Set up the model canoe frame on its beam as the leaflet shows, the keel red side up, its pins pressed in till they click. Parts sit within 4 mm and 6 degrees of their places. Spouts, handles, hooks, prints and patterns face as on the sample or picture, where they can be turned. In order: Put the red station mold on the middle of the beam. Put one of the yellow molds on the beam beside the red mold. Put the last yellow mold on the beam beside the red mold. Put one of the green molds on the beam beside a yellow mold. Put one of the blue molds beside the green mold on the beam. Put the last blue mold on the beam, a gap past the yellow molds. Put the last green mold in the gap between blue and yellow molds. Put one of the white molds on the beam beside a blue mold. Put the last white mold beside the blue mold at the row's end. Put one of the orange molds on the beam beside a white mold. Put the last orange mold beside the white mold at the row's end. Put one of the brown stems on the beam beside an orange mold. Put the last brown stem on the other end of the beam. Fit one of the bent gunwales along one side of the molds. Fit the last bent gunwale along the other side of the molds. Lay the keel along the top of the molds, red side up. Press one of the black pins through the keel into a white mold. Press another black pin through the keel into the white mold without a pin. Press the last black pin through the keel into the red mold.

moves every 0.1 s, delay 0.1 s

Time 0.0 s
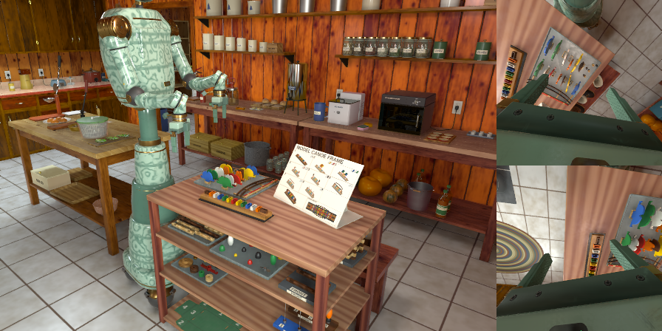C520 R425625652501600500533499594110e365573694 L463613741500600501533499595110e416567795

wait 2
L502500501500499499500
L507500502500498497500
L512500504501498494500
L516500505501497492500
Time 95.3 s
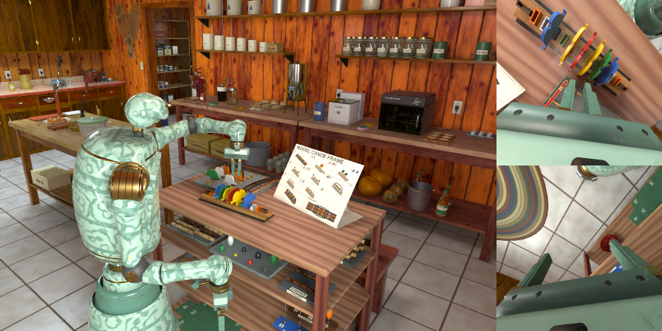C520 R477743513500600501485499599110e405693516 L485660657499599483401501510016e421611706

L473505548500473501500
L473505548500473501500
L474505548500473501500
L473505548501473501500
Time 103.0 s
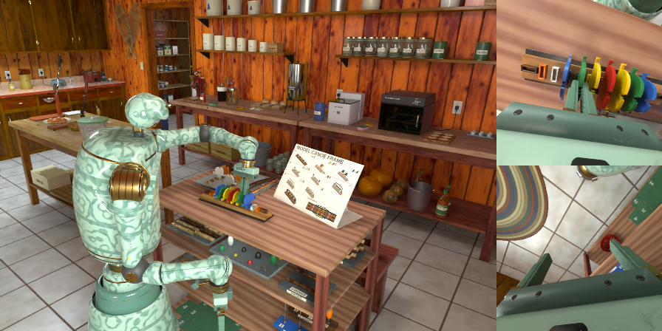C520 R477742513500600501485500599110e405693516 L497673629491598485419501559006e448616685

L499505500
L499504501
L500502500500500500510
L500502500500500500500
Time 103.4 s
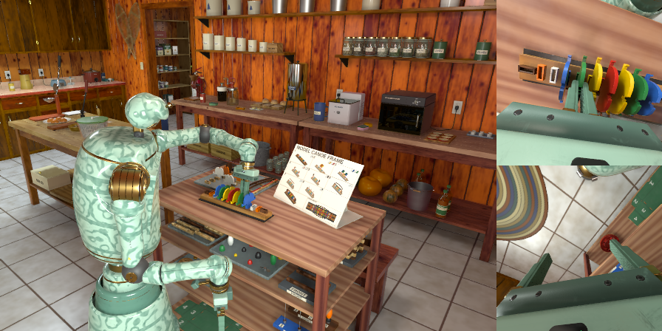C520 R477742513500600501485500599110e405693516 L497675629491599486419501559006e448617685

hold
hold
hold
hold
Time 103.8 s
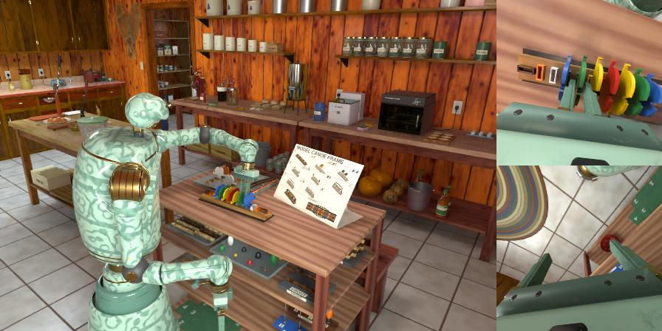C520 R477742513500600501485500599110e405693516 L497676629491599485419501559016e448617685

hold
hold
L499488500
L499477502
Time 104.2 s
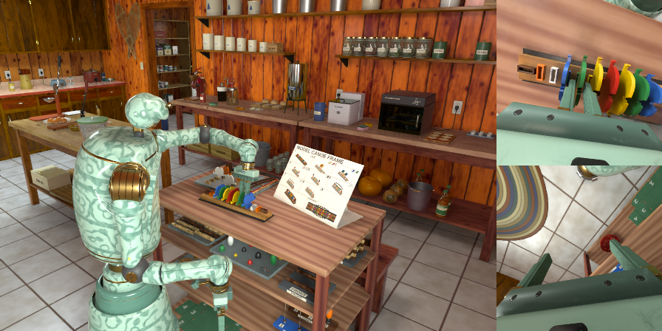C520 R477743513500600501485500599110e405693516 L497675629491599486419501559016e448616685

L496471510500497500500
L494470520501493500500
L491476530502485499500
L490485536502477499500
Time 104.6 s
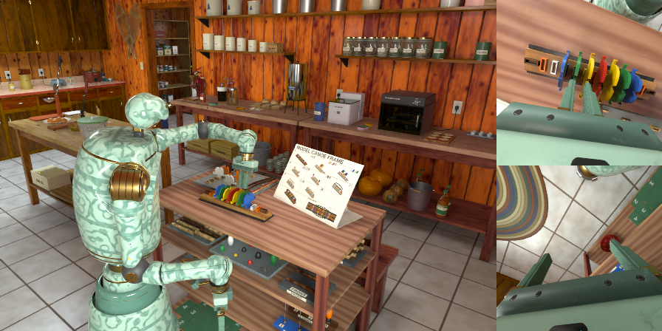C520 R477742513500600501485499599110e405693516 L495663635493599486415501552016e443610691

L489492538503472499500
L489496538504470499500
L489500538504471500500
L489503538503471501500
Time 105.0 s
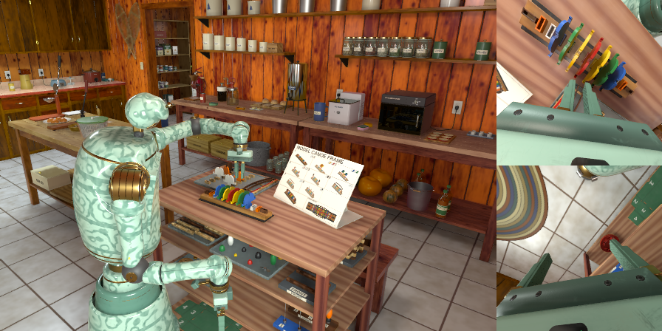C520 R477742513500600501485499599110e405693516 L491660649499599488402502518016e434610698

L489505538503471501500
L488505538504471501500
L488505538504471501500
L488506538504471501500
